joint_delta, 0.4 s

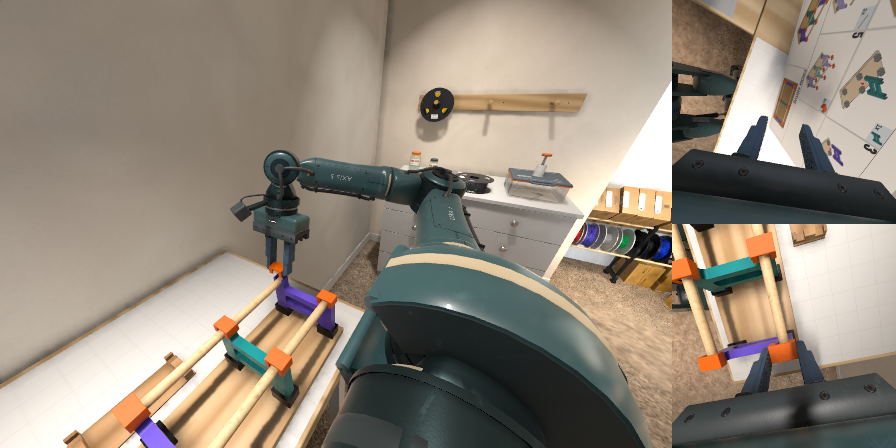R joints 103 82 -92 114 -72 93 -57, 371 -345 149, -1 23 -97, 100 2 0, 34. L joints 134 73 -107 125 -65 104 -22, 319 301 227, 0 0 -100, 97 26 0, 45. Torso joints 309. Base. Head -60 29. Camera 75 -78 464, 44 -75 -49, -86 -50 0

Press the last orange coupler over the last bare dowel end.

R479505490507484478495466 B500500500 E500500
